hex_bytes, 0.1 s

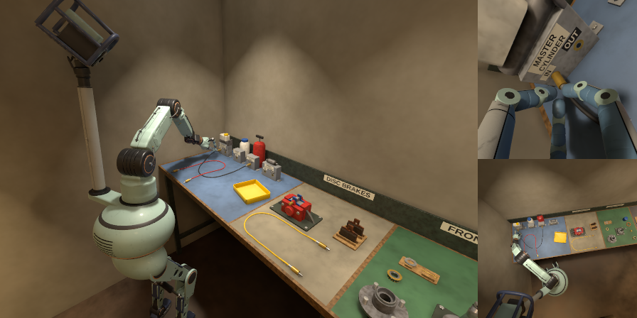R -186 619 1596, 61 56 56, -37 83 -41, 10, tips 0 -9 141, 13 8 144, -12 10 144. Base. Camera 1534, 0 41 91, 100 0 0

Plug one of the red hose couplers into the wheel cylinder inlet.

83681275D79A74E6BCDB28007DB80F81380C80C7E680680D800800800
